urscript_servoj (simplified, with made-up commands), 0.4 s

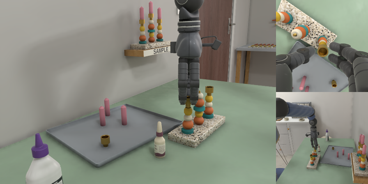R joints 123 49 -122 127 -73 13 60, 610 -278 139, -1 0 -100, -24 97 0, 31, tips 0 -27 177, 15 26 178, -15 26 178. Torso joints 473. Base. Camera 461 391 343, 40 -87 -27, -91 -41 -4
servoj([2.1490, 0.8568, -2.1363, 2.2115, -1.2680, 0.2299, 1.0428])
rq_move(203)
set_thumb([0.000, -0.027, 0.177])
set_index([0.015, 0.026, 0.178])
set_middle([-0.015, 0.026, 0.178])
set_torso([0.473])
set_base([0.000, 0.000, 0.0000])

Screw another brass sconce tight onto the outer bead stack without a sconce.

servoj([2.1705, 0.8466, -2.1684, 2.2073, -1.2422, 0.2417, 0.2655])
set_thumb([0.000, -0.028, 0.177])
set_middle([-0.015, 0.027, 0.178])
set_base([0.000, 0.000, 0.0003])
